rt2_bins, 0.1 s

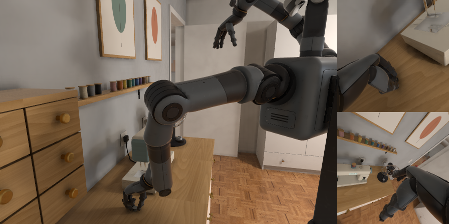R 438 -5 681, 0 0 -100, 100 0 0, 96, tips 17 -13 122, 29 106 124, 6 107 125, -18 107 121. L 401 498 18, 2 4 -100, -75 -66 -4, 14, tips 17 -31 124, 25 -62 125, 6 -62 125, -13 -40 67. Camera -319 765 585, 84 -50 -22, -51 -86 -1

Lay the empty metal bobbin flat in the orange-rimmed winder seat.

0 128 128 128 128 128 128 0 128 128 128 128 128 128 128 128 128 128 128 128 128 128 128 128 128 128 255 128 127 127 128 128 128 128 129 127 128 128 127
